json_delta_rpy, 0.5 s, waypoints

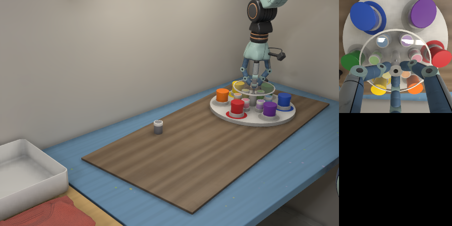R 439 -181 107, 1 0 -100, 54 84 0, 18, tips 0 -17 145, 16 9 146, -14 8 145. Base. Camera -228 1122 628, 57 -71 -41, -78 -63 1

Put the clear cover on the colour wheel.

{"arm": {"position": {"x": 0.6, "y": -0.3, "z": -19.9}, "grip": 0.02, "thumb": {"thumb_x": 0.0, "thumb_y": 21.1, "thumb_z": -12.5}, "index": {"index_x": -29.3, "index_y": -17.6, "index_z": -22.0}, "middle": {"middle_x": 27.7, "middle_y": -13.5, "middle_z": -20.0}}}
